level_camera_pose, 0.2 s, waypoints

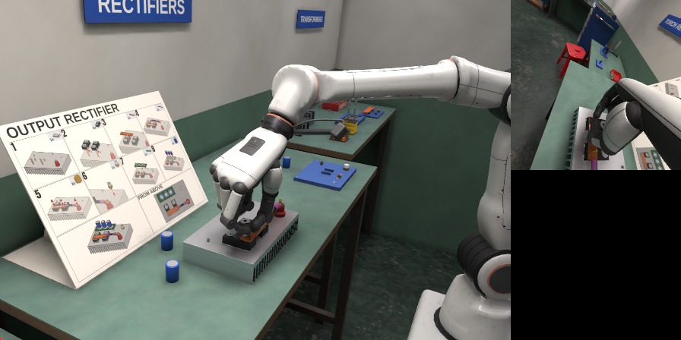R 11 399 708, 0 100 1, -71 0 -70, 0, tips 25 53 155, 26 78 157, 9 64 89, -14 61 79, -31 60 72. Base. Camera 476, 2 36 93, 100 -6 0
R503600427500600501429500430000t500500500i500500500m500500500r500500500l500500500 B500500500

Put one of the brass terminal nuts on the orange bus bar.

R503601427500600501428500431000t501507496i501492496l501500500
